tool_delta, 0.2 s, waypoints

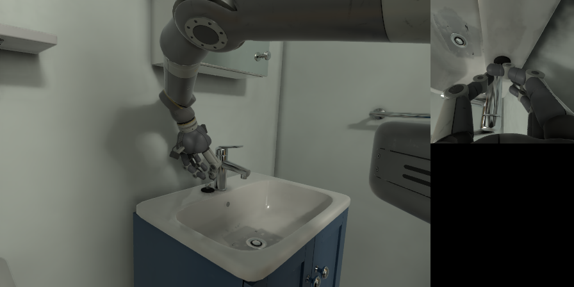R -27 223 832, 29 88 37, -79 0 62, 34, tips 0 -30 176, 30 -18 154, 0 28 178, -30 28 178. Camera 1132, 1 15 99, 100 -4 0

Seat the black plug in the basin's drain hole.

R501500504500500500501t500500500i500498495m500500500r500500500
